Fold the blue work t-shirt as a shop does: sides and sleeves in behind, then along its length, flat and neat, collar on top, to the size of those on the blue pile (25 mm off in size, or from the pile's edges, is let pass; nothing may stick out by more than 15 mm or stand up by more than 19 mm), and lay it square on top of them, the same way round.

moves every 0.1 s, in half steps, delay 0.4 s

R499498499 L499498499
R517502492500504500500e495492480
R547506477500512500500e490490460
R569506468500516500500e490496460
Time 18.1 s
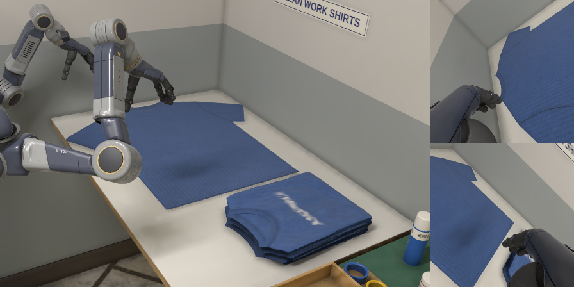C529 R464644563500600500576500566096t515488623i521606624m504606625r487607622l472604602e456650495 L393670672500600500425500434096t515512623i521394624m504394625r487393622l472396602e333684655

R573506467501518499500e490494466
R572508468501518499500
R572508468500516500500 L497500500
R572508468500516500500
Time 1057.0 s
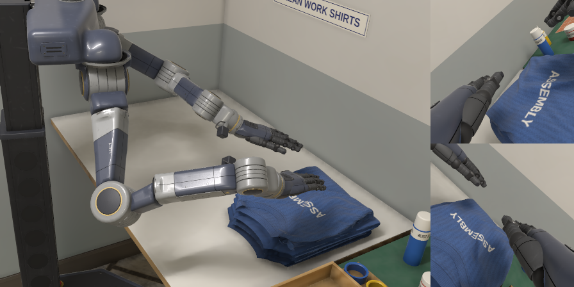C529 R557682509522595522566469568028t555604574i526641600m504653602r482644598l460623585e458668481 L548685567532595501405532498029t556396574i527356597m504347602r483358602l460377585e474654638

R503466497499490501500 L473472492500506506500
R504468499497490500500e523468487 L473472492e507486499
R503470500499492501500 L473476492500504503500
R501472499499494501500 L476478495500504503500
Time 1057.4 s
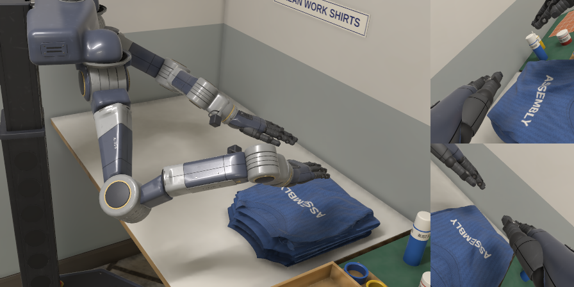C529 R558674508518596522561471573028t555604574i526641600m504653602r482644598l460623585e464662478 L542678565529596500404529501029t556396574i527356597m504347602r483358602l460377585e475653639

R501474499499494501500 L478478494500504503500
R503478500499494501500 L479480495
R501482501 L482486495500502503500
R499490501500498500500
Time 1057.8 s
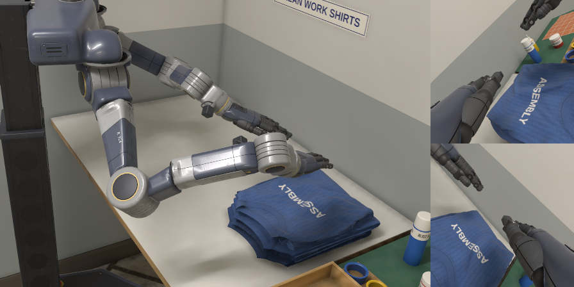C529 R559667508516596522557473578028t555604574i526641600m504653602r482644598l460623585e468656475 L537673563526597499404526505029t556396574i527356597m504347602r483358602l460377585e476651639

hold
hold
R505502506500502500500 L503502506
R514508512499504499500 L508506509500498497500
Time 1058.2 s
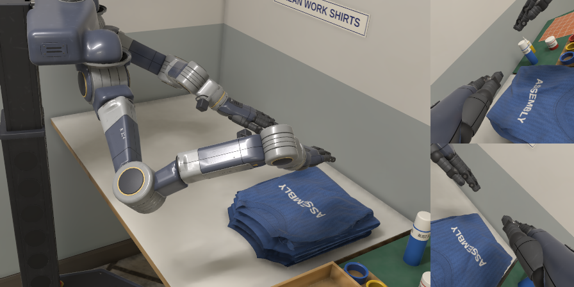C529 R560663508514597522554474580028t555604574i526641600m504653602r482644598l460623585e472652474 L534670562524597498403524506029t556396574i527356597m504347602r483358602l460377585e477649638

R519512515500506497500 L511508512500496497500
R521512516501506499500 L514510512
R522512515501506499500 L515512513499496499500
R524514516501506499500 L515512513500496497500
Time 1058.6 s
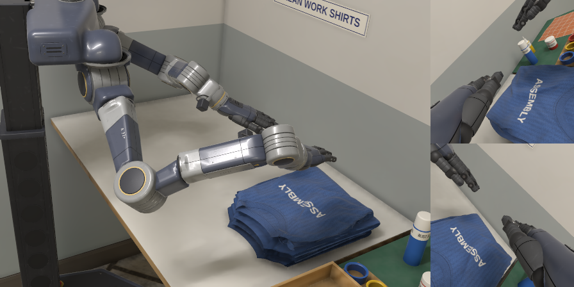C529 R561664508514596522555474580028t555604574i526641600m504653602r482644598l460623585e472652474 L534670562524597499403524506029t556396574i527356597m504347602r483358602l460377585e477649638

R525516518503508497500 L515512513500496497500
R526518519502508496500e511504509 L517514512500496497500
R526518519500508497500 L517516512500496497500
R528520521501508499500 L518518513500496497500
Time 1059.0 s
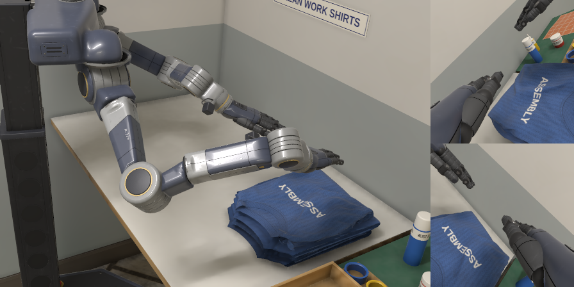C529 R567667511516596522558473577028t555604574i526641600m504653602r482644598l460623585e474653477 L538673565526597499403526503029t556396574i527356597m504347602r483358602l460377585e476651639

R529522519503510497500 L518520513500494497500
R530524521502510496500 L519520512500494497500e500500500
R528526521500510497500 L518520510499494496500
R529526522501508499500 L519522512499496496500
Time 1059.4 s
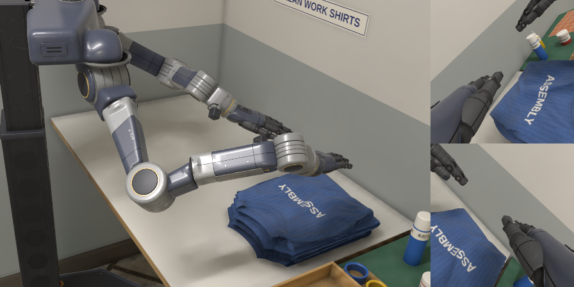C529 R573671515519596522562471573028t555604574i526641600m504653602r482644598l460623585e477655479 L542676567527596500404527501029t556396574i527356597m504347602r483358602l460377585e476652640

R529526522503510497500 L518526510500496497500
R528528523502510496500 L520526509502494496500
R526530522502510496500 L518526508502494496500
R526530522503510497500 L518526508499494496500
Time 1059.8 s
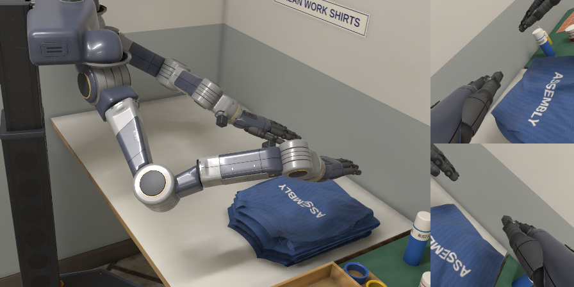C529 R580677519522595522567469568028t555604574i526641600m504653602r482644598l460623585e480657482 L547681570529596501405529496029t556396574i527356597m504347602r483358602l460377585e475653640

R526532522503510497500 L518526508499494496500
R526532522502510496500e514506517 L518528508499494496500
R525532523500510497500 L517530506500494497500
R523532525500510497500 L515530505500494497500
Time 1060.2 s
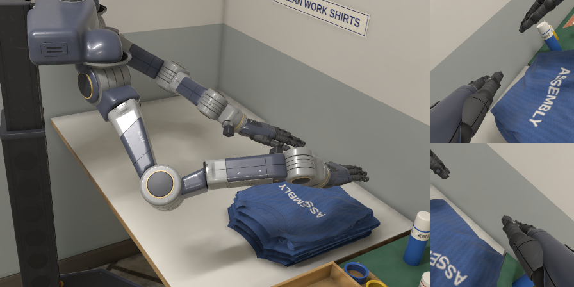C529 R587684524525594522571467562029t555604574i526641600m504653602r482644598l460623585e482660487 L552687572531595503405532493029t556396574i527356597m504347602r483358602l460377585e474654639

R523534525502510496500 L517530503500494494500
R526532525502508496500 L518532502502494496500
R526534525502506496500 L518534499500494497500e502494473
R523536525502506496500 L518534499499494496500
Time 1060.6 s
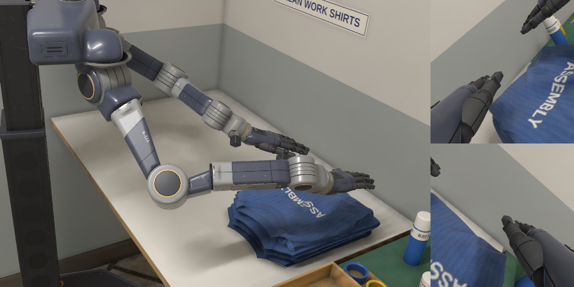C529 R594692529528594521575465556029t555604574i526641600m504653602r482644598l460623585e485662491 L557694573533594504407534488029t556396574i527356597m504347602r483358602l460377585e474656637

R521536522502508496500 L516534499500494494500
R516534517502508496500 L511534500502492496500
R510536513502506496500 L507532499500494497500
R504536507500506497500 L504530499500494497500
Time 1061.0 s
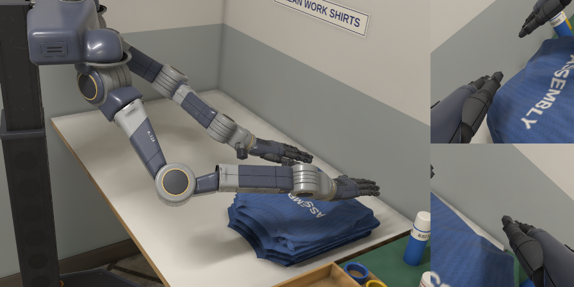C529 R600700534531593521577462551029t555604574i526642600m504653602r482644598l460623585e488664496 L561702573535593506408536484029t556396574i527356597m504347602r483358602l460377585e473656632

R500534506 L500530500
R497534503 L499526501
R497532503501500499500 L497526503
R496530501 L496524501
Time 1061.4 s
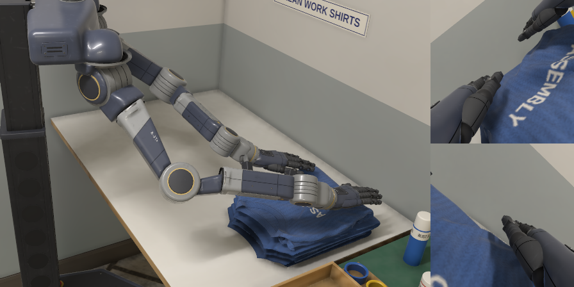C529 R604708537535592521579460547029t555604574i526642600m504653602r482644598l460623585e490666502 L564709573537592509410538480029t556396574i527356597m504347602r483358602l460377585e473656625

R496530501 L496522501
R497528500 L496520501
R497526503 L497520503
R496522501 L497518503r500496495
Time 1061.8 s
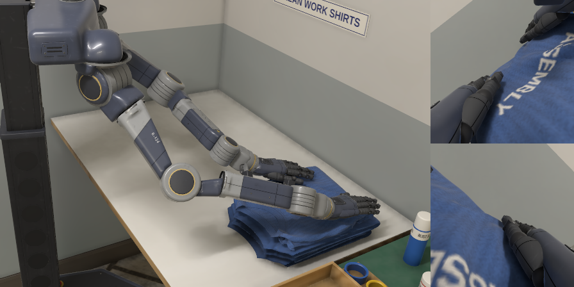C529 R604716538535591521579459546029t555604574i526642599m504653602r482644598l460623585e490668506 L565716573538592509410539479029t556396574i527356597m504347602r483358602l460377585e471657621

R496518501 L497510503r499496495
Ri501502497 L496506507r499496495
Ri501502497 L496504507r499497496
Rt500499502i501502496 L496504507t500500501i500501501r499497495
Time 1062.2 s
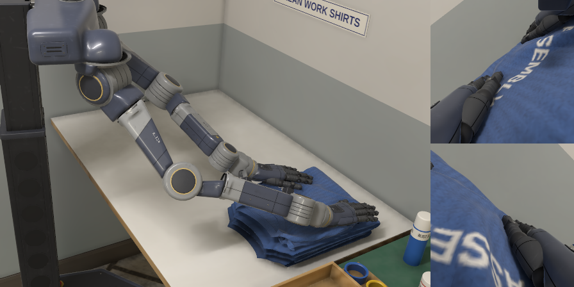C529 R604722538536591521579458545029t555604574i526642598m504653602r482644598l460623585e491669510 L564720573538592509410539479029t556396574i527356597m504347602r483357601l460377585e470658618

Ri501502496 L495502510i500502501r499498495
Ri501502495 L495502510t501501501r499498494
Rt500499502i501502495 L495502510t500500501r499497493
Ri501503493r500501499 L494502508t499500500m499502502r499498494
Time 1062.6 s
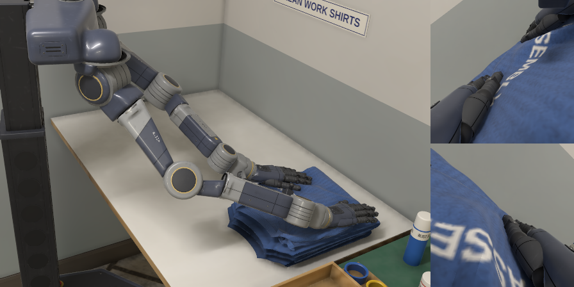C529 R604722538536591522579458545029t555604573i526643598m504653602r482645598l460623585e492669511 L564721573538592509411540479030t556396574i527356596m505346601r483354597l460377585e470659618

Ri500500499 L494502508r500501502
Rt499499502i499498503 L494502508t497499500i499501502
Ri499496506 L495502510t494498500r501503505
Rt499499503i499498504 L495502510t497499500r501503505
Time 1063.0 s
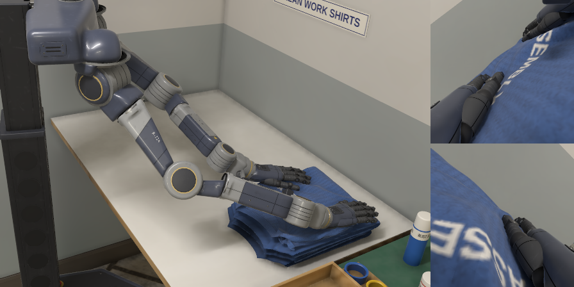C529 R604722538536591522579458545030t556604573i527645594m504653602r482645598l460623585e492669511 L563721574538592509410539479030t557397575i527357596m505346601r482352591l460377585e470660620

Rt499499503i500498503r500499501 L495502510t500501500m498502503
Rt498499502i500500501 L495504510t502501500
Rt497500502 L495504510t502501500
Lm498503503r499501501
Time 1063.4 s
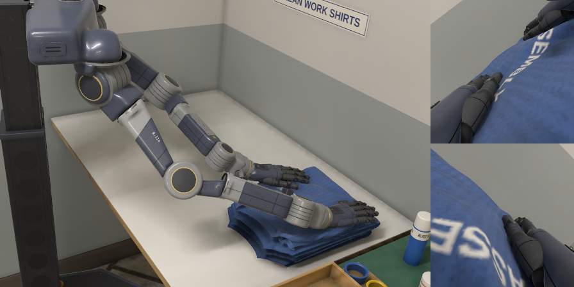C529 R604722538536591522579458545029t555604574i527643596m504653602r482646597l460623585e492669511 L562721575538592509410540480029t553395574i527356597m505346601r482353594l460377585e470660622

Rt498500502 L496506507t501500500
Rt497500502 L497508506r499501501
L497508506r499501501
L497508506498498504500t500500501
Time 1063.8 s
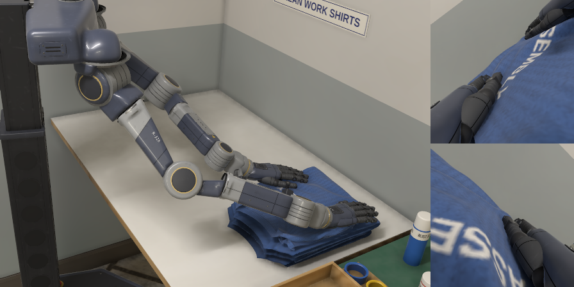C529 R604722538536591522579458545029t555604574i527644596m504653602r482645597l460623585e492669511 L562721576539592509410540480030t555396574i527356597m505346602r483354597l460377585e469661624

Li499502502
Rt498499502i500499501
Rt499499502 Lr500502502
Lt501501500m499504504
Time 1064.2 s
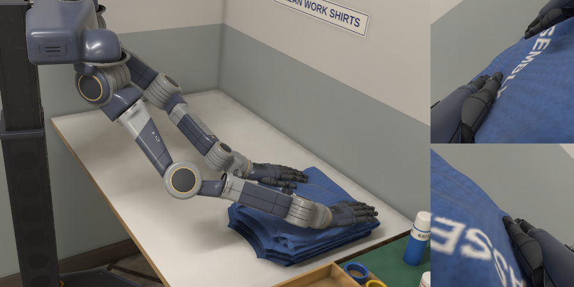C529 R604722538536591522578458546029t554604575i527644597m504653602r482645597l460623585e492669511 L562722576539592509411540480030t556396574i527356596m504346601r482355597l460377585e469661624

hold
L497506506t500500501i498502503m499504505
Rt498499501
R497506500 L498500504
R496498501t498500501 L497490506
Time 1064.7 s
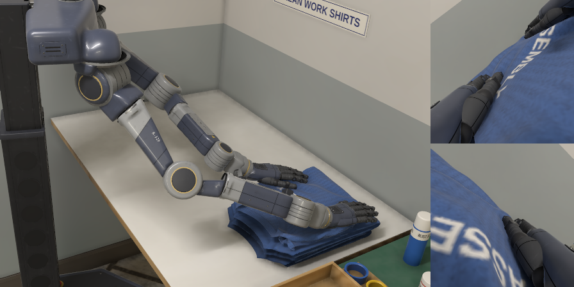C529 R604722538536591522579458545029t555604575i527643597m504653602r482645597l460623585e492669511 L562722576539592509410540480030t556396574i527356596m504346601r482355597l460377585e469661624

R496490501t497501501e498496486 L497480506499498501500i499502502m498504504
R494482500t498500501 L498472504t499499500e510490513
R497472500t498500501 L497464503i501500499m499502501r500499499e511486514
R497470500i500501500 L496458501i501498498m500499498
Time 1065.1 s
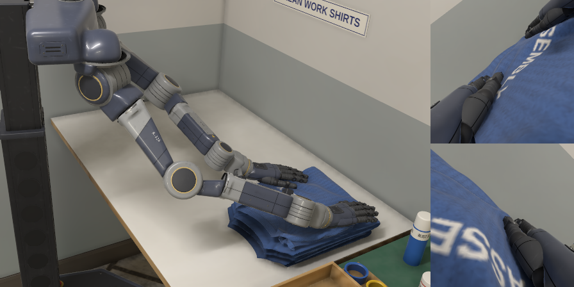C529 R604722538536591522579458546029t553604574i527643597m504653602r482645597l460623585e492669511 L562721576538592509410539480029t556397575i526357597m504347603r482356598l460377585e469661624

R496472501t500501500 L494456503500502500500t501500499m501497497
R496476501t503500499 L491454505499506501500t501500500m501496497
R494476505t504500499 L487454510500506503500m501498498
R491478514i500500499 L483454508500506503500
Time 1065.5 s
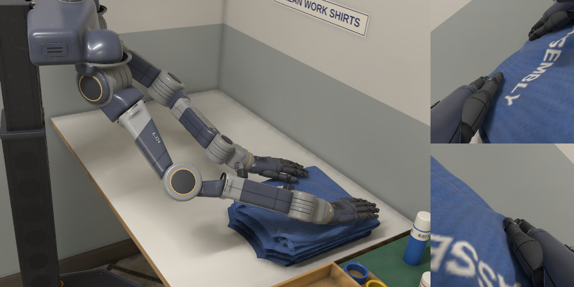C529 R604718538535591521579459546029t551604575i527643597m504653602r482645597l460623585e491669507 L562715577538592509410539479026t555396575i526358599m503351606r482356598l460377585e471660628

R485482522500502500500i500499500 L483454505500506503500
R481484529 L483454502500506503500t499500500
R479488533500502500500 L482454498500508503500e508486520
R479494533500502500500i500501500 L480454497500508506500
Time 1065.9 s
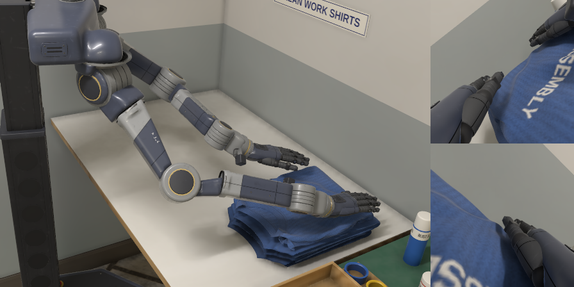C529 R604713539535591521579459546029t554604575i527644597m504653602r482645597l460623585e490668505 L560705578537593508409538482029t556396575i526356597m504347603r482355598l460377585e472659634

R481500535 L478456494500508506500
R479506533500502500500 L475456491498510504500
R481510529i500500499e494506503 L473458489500508506500
R487510521i500501498 L471460486500508506500
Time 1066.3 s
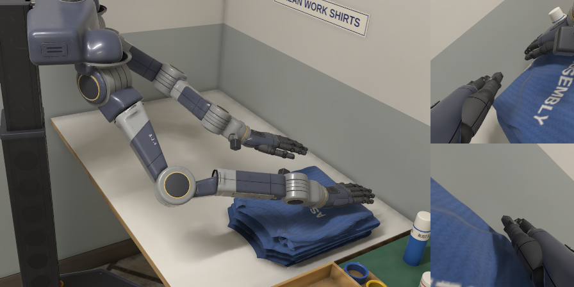C529 R600711545535591520580459545029t555604575i527643597m504653602r482645597l460623585e487669503 L556695577535593505408536487029t555396575i526356597m504347602r482355598l460377585e472658639

R491512511500502500500 L468460483500508506500
R494518505i500501498 L468462483500508506500
R497520503 L468464481500508503500
R497522500 L467468479500508503500e509484497
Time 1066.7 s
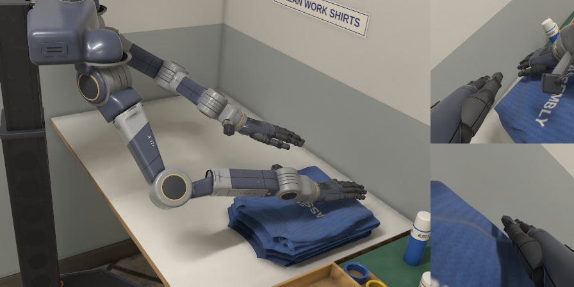C529 R597712551536591520580459544029t555604575i527643598m504653602r482645597l460623585e485672503 L551686575532595503405532493029t555396575i526356597m504347602r482355598l460377585e473655642

R497522500 L465470478500508506500
R499522501 L467470479500506506500
R497522503 L470474479500506503500
R496522501 L472478479500506503500
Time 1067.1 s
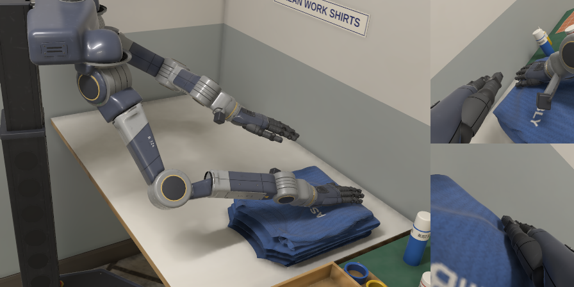C529 R596717552536591520581459543028t555604575i526641600m504653602r482645597l460623585e484673505 L544678571529596501404529499029t555396575i526356597m504347602r482355598l460377585e475653642

R496518501 L474480481500504503500
Ri501503496 L474482481500504503500
Ri501503495 L482488487500504503500
Ri501503495r500498502
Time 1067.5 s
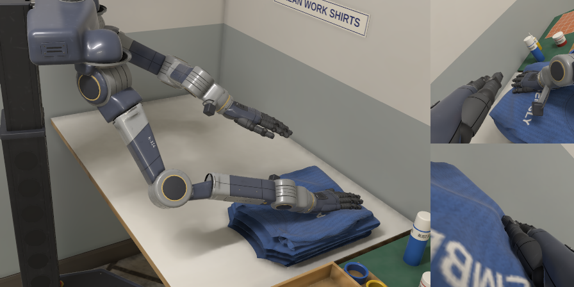C529 R596722552536591520580459543028t555604574i526641600m504653602r482645597l460623585e485674507 L538673566526597499404526504029t555396575i526356597m504347602r482355598l460377585e476651641

R496506501i501503494r500498503l499499501
R496496501t500499501i501503495
R496488501i500503495m500499500
R497480500t501499501i500502496r500497503
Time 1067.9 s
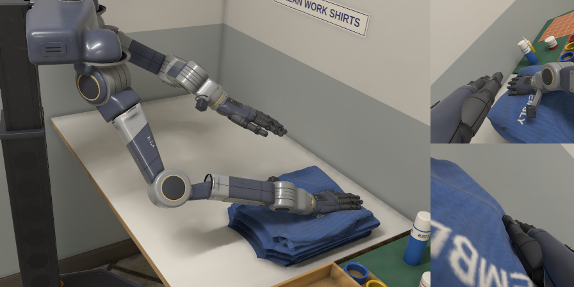C529 R597722552537591520580458543029t555604574i527643598m504654602r482646596l460623585e484674507 L533670562524597499403524506029t555396575i526356597m504347602r482355598l460377585e477649638

R496474501i500501498e505488487
R496472501t501500500m500501500r500499500l501500500
R497472500i500501498m500501500r500501498
R497474503r500502498
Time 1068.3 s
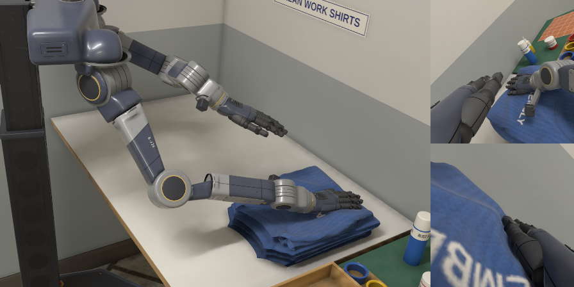C529 R596721552536591520581459543029t555604575i527644597m504653602r482645598l460623585e484674507 L534670562524597499403524506029t555396575i526356597m504347602r482355598l460377585e477649638

R497476506i500502497
R491478511t501500500
R487480521500502500500i500502497
R482484528
